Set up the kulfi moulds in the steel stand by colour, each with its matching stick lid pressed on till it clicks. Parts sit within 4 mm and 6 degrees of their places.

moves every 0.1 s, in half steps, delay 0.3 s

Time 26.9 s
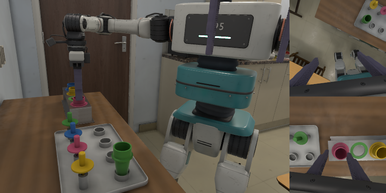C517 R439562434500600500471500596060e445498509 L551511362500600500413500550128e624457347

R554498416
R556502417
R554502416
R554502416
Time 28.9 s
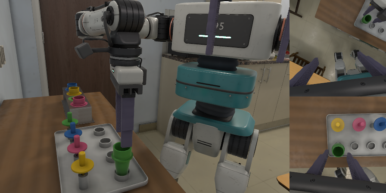C517 R489561358500600500470500596060e453499423 L551511362500600500413500550128e624457347

R496550502e498518503
R496550502500502500500
R499536502
R500520500
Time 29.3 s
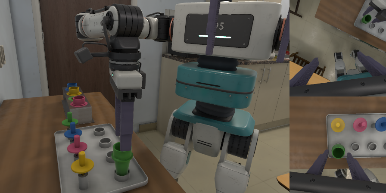C517 R489567358500600500471500596060e453501424 L551511362500600500413500550128e624457347

hold
hold
hold
R500498500500500500481
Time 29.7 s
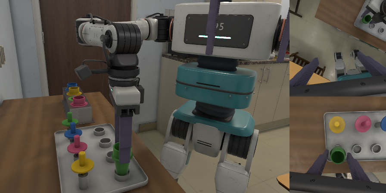C517 R488572358500600500471500596060e453503424 L551511362500600500413500550128e624457347

hold
R500500500
hold
hold
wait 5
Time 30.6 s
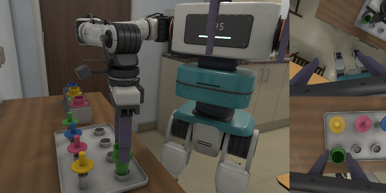C517 R488572358500600500471500596044e453503424 L551511362500600500413500550128e624457347

R500482500500500500497
R500448500500500500497
R496418505
R491404516
R480410535e479452532
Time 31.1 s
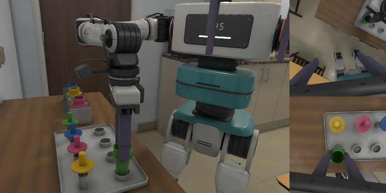C517 R488569358500600500471500596043e453501424 L551511362500600500413500550128e624457347

R464428556
R453452575
R447474585
R445490589
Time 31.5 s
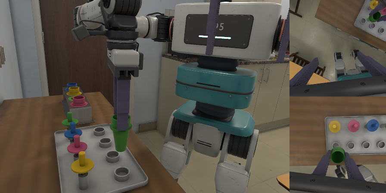C517 R485549363500600499471500596043e448492431 L551511362500600500413500550128e624457347

R442498589
R443504592
R443504592e478506605
R444502590e487500602
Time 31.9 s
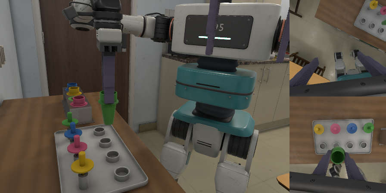C517 R473544382500600499471501596043e439492451 L551511362500600500413500550128e624457347

R444502590
R444502590
R444502590
R444502590
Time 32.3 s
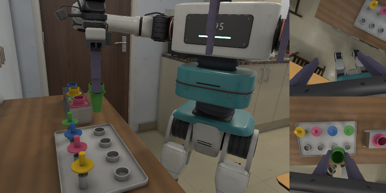C517 R461544402500600499471501596043e436494475 L551511362500600500413500550128e624457347

R444500590
R444500590
R444502590
R442502589
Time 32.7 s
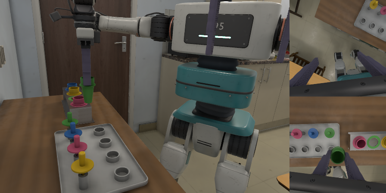C517 R448545422500600499471501596043e440496498 L551511362500600500413500550128e624457347

R442502589
R448500581e538508560
R459500566e530508544
R474500543e518506526
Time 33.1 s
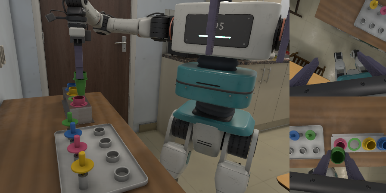C517 R435545442500600499471501596043e449497516 L551511362500600500413500550128e624457347

R489500519e507502510
Re499500502
hold
hold
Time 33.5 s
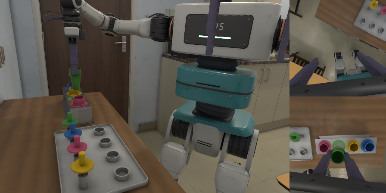C517 R428545455500600499471501596043e454498522 L551511362500600500413500550128e624457347

R500530497
R500560497
R500576500
R500578500
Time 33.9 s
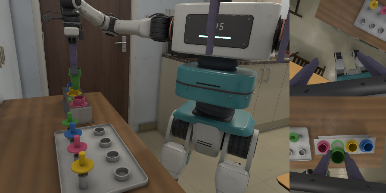C517 R428546455500600500471500596043e454498523 L551511362500600500413500550128e624457347

R500568500
R500554500e502504504
R500540500
R500526500
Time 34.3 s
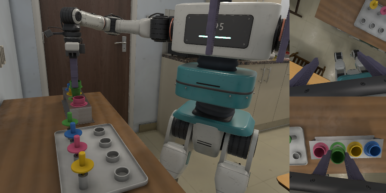C517 R428563454500600500471500596043e455497524 L551511362500600500413500550128e624457347

R500512500
R500504500
hold
hold
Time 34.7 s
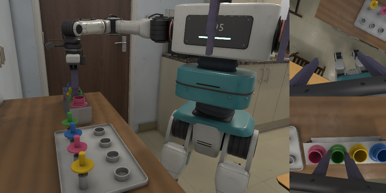C517 R428571454500600500471500596043e455498524 L551511362500600500413500550128e624457347

R500500500500500500517
hold
hold
hold
hold
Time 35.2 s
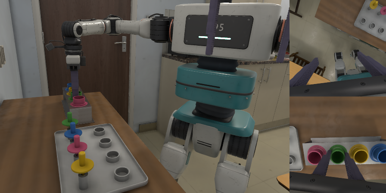C517 R428571454500600500471500596054e455498524 L551511362500600500413500550128e624457347

hold
R501484496
R503454490
R509442467
R520452435
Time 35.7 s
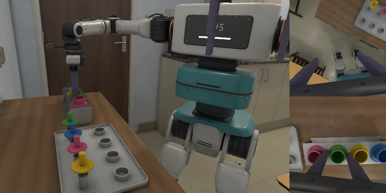C517 R428569454500600500471500596060e455498524 L551511362500600500413500550128e624457347

R527470413
R530488405
R531498404
R529500402e459496413
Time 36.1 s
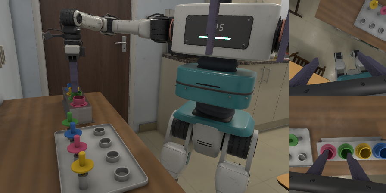C517 R431559442500600500471500596060e448498515 L551511362500600500413500550128e624457347

R529502402e466492411 Le500494500
R531502404e473494408
R528500404e480498406
R529502402e487500403
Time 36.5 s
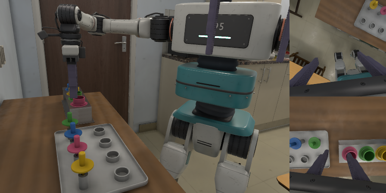C517 R438559420500600500471500596060e439497495 L551511362500600500413500550128e624456347

R531502404e494498404
R530502405
R527500413
R522502429
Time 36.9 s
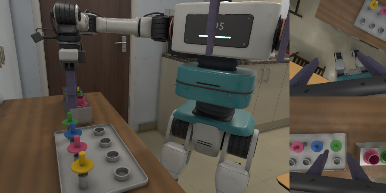C517 R445559399500600501471499596060e436497473 L551511362500600500413500550128e624456347

R513500455
R504500481
hold
hold
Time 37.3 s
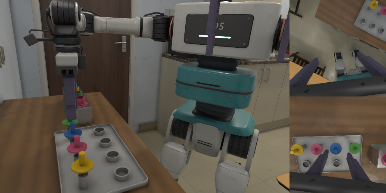C517 R450559383500600501471499596060e437497457 L551511362500600500413500550128e624456347

hold
hold
R499524502500498500474
R499546502
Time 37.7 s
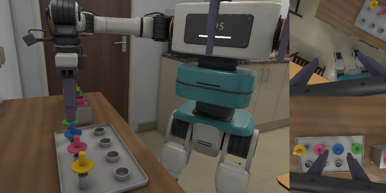C517 R450559383500600500471500596060e437497457 L551511362500600500413500550128e624456347

R499552502500500500500
R500544500
R500534500
R500524500
